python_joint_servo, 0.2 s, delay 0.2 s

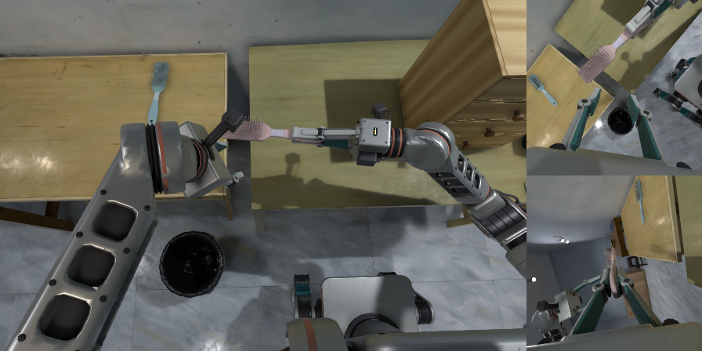R joints 63 -2 -48 98 -134 55 62, 560 257 1018, 18 97 -14, -2 -14 -99, 10. L joints 24 134 -1 117 -59 72 -67, 488 411 1068, 29 -21 -93, -87 -47 -17, 56. Torso joints 178. Camera 294 346 1649, 27 -1 -96, -3 -100 0
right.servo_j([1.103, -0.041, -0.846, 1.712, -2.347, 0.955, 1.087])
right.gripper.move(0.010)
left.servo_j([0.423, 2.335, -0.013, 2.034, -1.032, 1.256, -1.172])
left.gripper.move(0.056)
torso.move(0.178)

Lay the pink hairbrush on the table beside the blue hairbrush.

right.servo_j([1.103, -0.041, -0.845, 1.711, -2.343, 0.954, 1.083])
right.gripper.move(0.000)
left.servo_j([-0.024, 2.429, 0.452, 1.694, -1.092, 1.658, -1.674])
